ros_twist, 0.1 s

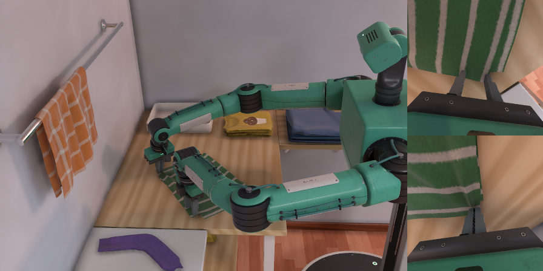R 824 -180 795, 13 -16 -98, 78 63 0, 2. L 668 54 800, 0 0 -100, -59 81 0, 40. Base. Camera 458 1233 1807, 11 -85 -51, -99 -9 -6

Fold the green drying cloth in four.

right_twist: {linear: {x: 0.000, y: 0.000, z: 0.000}, angular: {x: 0.00, y: 0.00, z: 0.00}}
right_gripper: {position: 0.001}
left_twist: {linear: {x: -0.001, y: 0.000, z: -0.035}, angular: {x: 0.00, y: 0.00, z: 0.00}}
left_gripper: {position: 0.040}
cmd_vel: {linear: {x: 0.000, y: 0.000}, angular: {z: 0.00}}
